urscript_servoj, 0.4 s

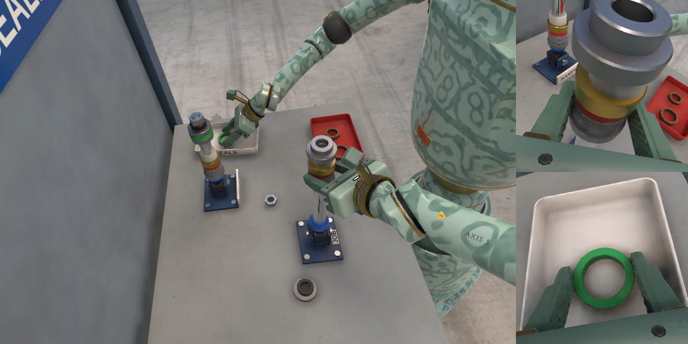R joints 46 37 -63 73 21 -47 -102, 634 -298 781, 74 -8 -67, -11 -99 -1, 56. L joints 116 63 -135 129 103 2 156, 437 124 1035, 40 -81 -42, -90 -44 0, 50. Torso joints 342. Base. Camera 564 537 1562, -1 -65 -76, -98 15 -12
servoj([0.7980, 0.6411, -1.0998, 1.2800, 0.3705, -0.8267, -1.7741]) # right
rq_move(126) # right
servoj([2.0301, 1.1081, -2.3496, 2.2512, 1.8023, 0.0290, 2.7160]) # left
rq_move(140) # left
set_torso([0.342])
set_base([0.000, 0.000, 0.0000])

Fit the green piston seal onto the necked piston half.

servoj([0.7976, 0.6425, -1.1004, 1.2795, 0.3709, -0.8245, -1.7750]) # right
rq_move(149) # right
servoj([1.7745, 1.1159, -2.2045, 2.1925, 1.8230, 0.0476, 2.5616]) # left
rq_move(164) # left
